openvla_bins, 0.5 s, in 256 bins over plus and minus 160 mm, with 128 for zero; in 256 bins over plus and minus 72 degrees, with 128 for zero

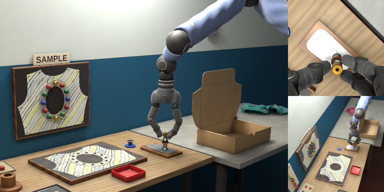R 80 140 1610, -2 98 19, 99 4 -13, 17, tips 0 -20 176, 15 19 178, -15 19 178. Camera 526, 2 -98 -19

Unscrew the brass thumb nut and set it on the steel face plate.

130 128 129 126 223 147 29 128 128 128 128 128 128 128 128 128
